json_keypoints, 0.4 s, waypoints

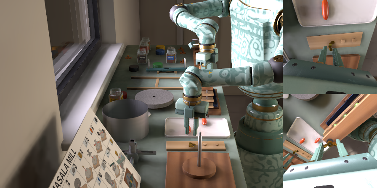R 373 96 171, -1 3 -100, -81 -59 -1, 41. L 552 338 72, 1 -1 -100, -77 63 -2, 20. Base. Camera 1071 1487 774, -26 -88 -40, -95 29 -4
{"right": {"points": [374.6, 92.3, 290.6, 398.1, 114.0, 170.9, 348.7, 78.2, 170.3]}, "left": {"points": [550.5, 339.5, 192.2, 536.2, 350.4, 71.9, 567.0, 325.3, 72.5]}, "base": [0.0, 0.0, 0.000]}

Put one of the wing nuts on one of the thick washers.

{"right": {"points": [369.6, 93.9, 288.9, 395.8, 89.3, 169.0, 346.0, 104.3, 168.8]}, "left": {"points": [550.8, 340.5, 192.1, 536.5, 351.3, 71.8, 567.3, 326.2, 72.5]}, "base": [0.0, 0.2, 0.000]}
